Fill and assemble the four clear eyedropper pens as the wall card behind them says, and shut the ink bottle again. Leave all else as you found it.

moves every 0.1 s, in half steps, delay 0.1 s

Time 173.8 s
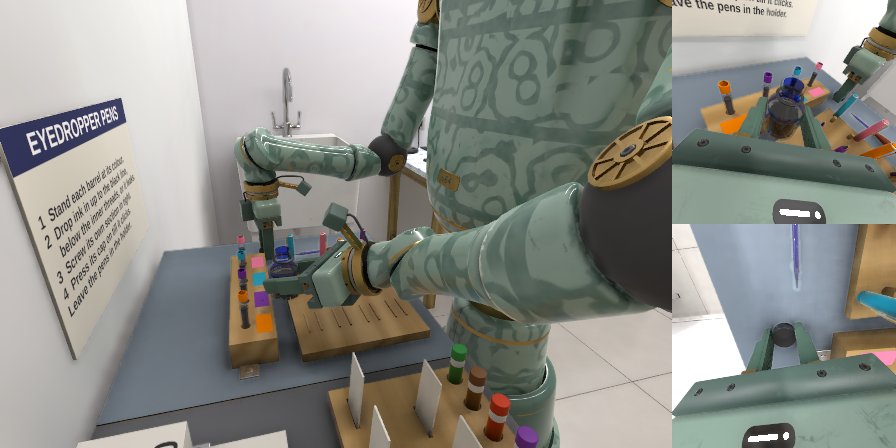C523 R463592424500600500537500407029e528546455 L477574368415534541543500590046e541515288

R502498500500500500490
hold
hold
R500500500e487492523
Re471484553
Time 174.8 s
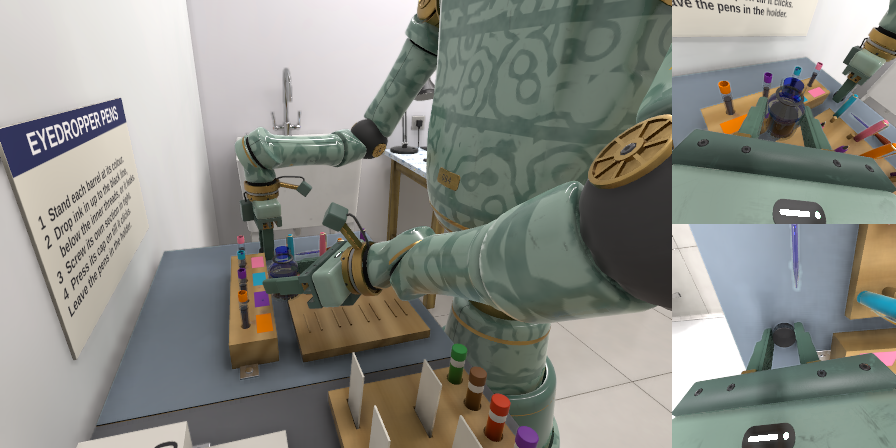C523 R463592423500600500537501407029e516537473 L477574368415534541543500590046e541515288

R498498502500502500500e454456542
Re456454534
Re456452530
R502482500498498500500e465458524
R502456502498494500500
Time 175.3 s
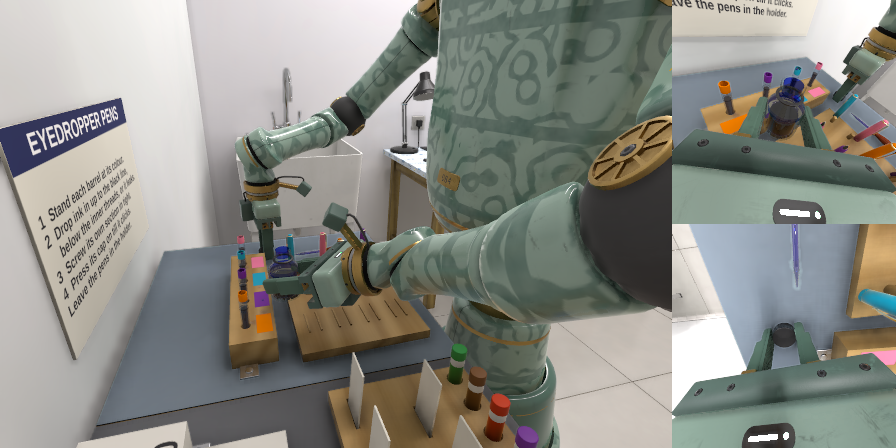C523 R463590423499600500537500407029e504525482 L477574368415534541543500590046e541515288

R502432496500480498500
R505416486500460498500
R512422461500446500500
R521444431502444500500
R526458411502444498500
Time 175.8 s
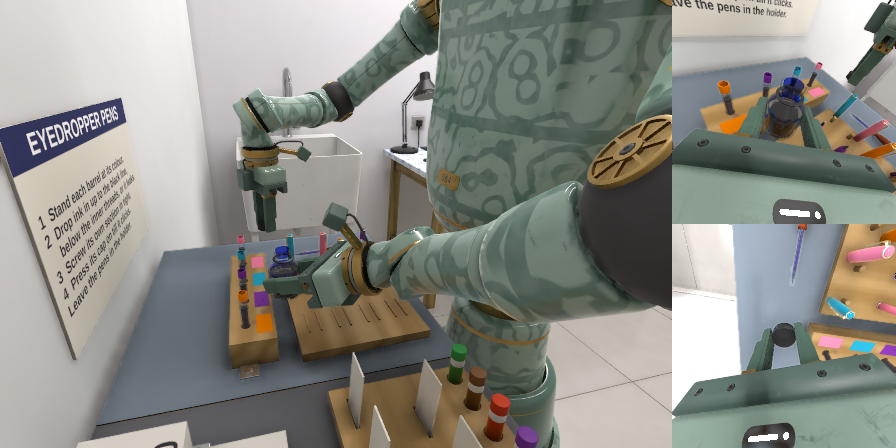C523 R466572415499600500568501427029e498519480 L477573368415534541543500590046e541515288

R529464405500446498500
R531466403500446500500
R531468405500446500500
R531468405498448500500e486498417
R531468405498450500500
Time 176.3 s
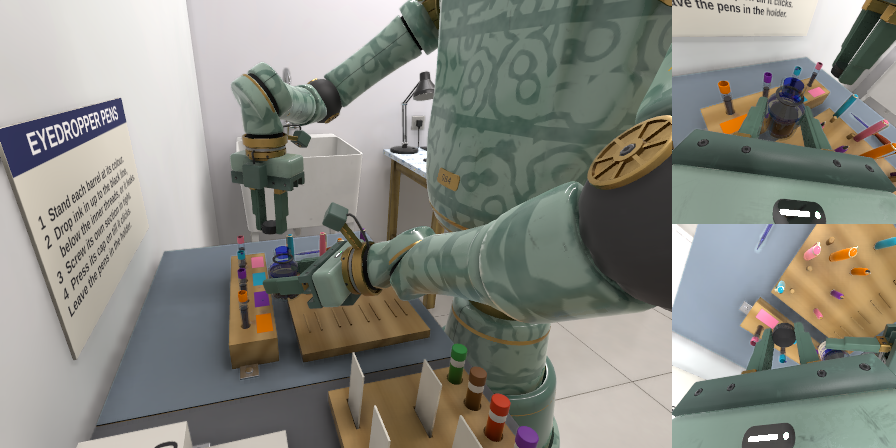C523 R474563389500600501595500470029e491517459 L477574368415534541543500590046e541515288

R531468407500450500500
R528470411500450500500
R523482429498460500500
R516500455498474500500
R509506478500486500500
